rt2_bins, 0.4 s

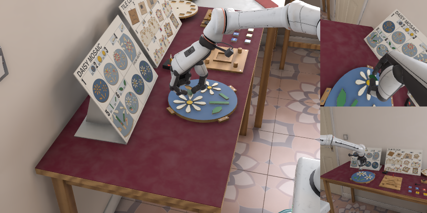R 598 -175 64, -4 -3 -100, 87 48 -5, 4, tips 24 46 155, 26 81 157, 9 62 97, -14 58 87, -30 57 78. Base. Camera 289 1040 969, 26 -75 -61, -95 -31 -3

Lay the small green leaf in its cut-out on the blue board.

0 141 82 128 129 126 185 255 128 128 128 128 128 128 128 128 128 128 128 128 128 128 128 128 128 128
